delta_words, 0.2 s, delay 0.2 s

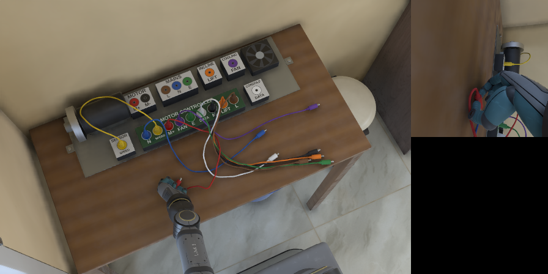R -92 1423 392, 33 77 54, -85 0 52, 2, tips 15 28 90, 15 49 91, 5 37 60. Base. Camera 1424, -1 94 35, 100 1 0

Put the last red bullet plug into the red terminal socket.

R left 1 up 35 away 4 tipnear 4 cw 2 tipleft 3 close 2t501508497i501490496m500500495 B500500500
